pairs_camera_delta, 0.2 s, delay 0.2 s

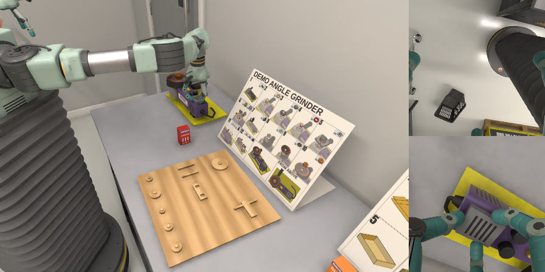R -26 -162 1122, 1 79 61, -49 -53 69, 41, tips 0 -25 145, 24 15 146, -28 16 146. L -776 -432 1097, 0 79 61, 95 19 -25, 142, tips 0 82 147, 71 -41 147, -71 -41 147. Base. Camera 663, 0 -79 -61

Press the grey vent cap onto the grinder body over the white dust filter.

R: position x=-1 y=-1 z=+0 rotation rx=+0.0 ry=-0.2 rz=+0.0 grip=+8 thumb thumb_x=+0 thumb_y=-5 thumb_z=+0 index index_x=+4 index_y=+3 index_z=+0 middle middle_x=-4 middle_y=+2 middle_z=+0 | L: position x=+0 y=+0 z=+0 | base forward=+0 left=+0 turn_left=+0.0
